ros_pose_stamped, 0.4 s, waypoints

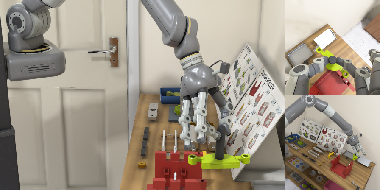R 385 -705 1074, 15 -52 -84, -95 -31 2, 16, tips 0 -21 175, 30 103 172, 0 18 177, -30 95 176. Base. Camera -260 -1647 1551, 39 86 -32, 91 -41 0
pose: {position: {x: 0.3851, y: -0.7052, z: 1.0740}, orientation: {x: 0.776, y: -0.562, z: 0.225, w: 0.174}}
gripper: {position: 0.0155}
thumb: {thumb_x: 0.0000, thumb_y: -0.0209, thumb_z: 0.1749}
index: {index_x: 0.0303, index_y: 0.1035, index_z: 0.1724}
middle: {middle_x: 0.0000, middle_y: 0.0180, middle_z: 0.1770}
ring: {ring_x: -0.0303, ring_y: 0.0955, ring_z: 0.1758}
base: {forward: 0.0000, left: 0.0000, turn_left: 0.000}

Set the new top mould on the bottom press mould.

pose: {position: {x: 0.4243, y: -0.6098, z: 1.0684}, orientation: {x: 0.832, y: -0.495, z: 0.207, w: 0.144}}
gripper: {position: 0.0011}
thumb: {thumb_x: 0.0000, thumb_y: -0.0045, thumb_z: 0.1682}
index: {index_x: 0.0303, index_y: 0.0956, index_z: 0.1757}
middle: {middle_x: 0.0000, middle_y: -0.0075, middle_z: 0.1659}
ring: {ring_x: -0.0303, ring_y: 0.0950, ring_z: 0.1761}
base: {forward: 0.0002, left: 0.0000, turn_left: 0.000}
